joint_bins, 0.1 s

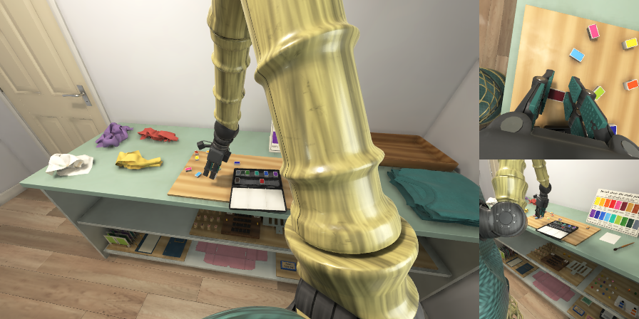R joints 152 4 -19 123 55 -26 78, 649 -342 81, 29 19 -94, 56 -83 1, 29. Torso joints 528. Base. Head -40 36. Camera 118 -57 572, 62 -52 -59, -64 -77 0

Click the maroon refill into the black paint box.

131 134 121 130 121 125 119 42 128 128 128 128 128 128
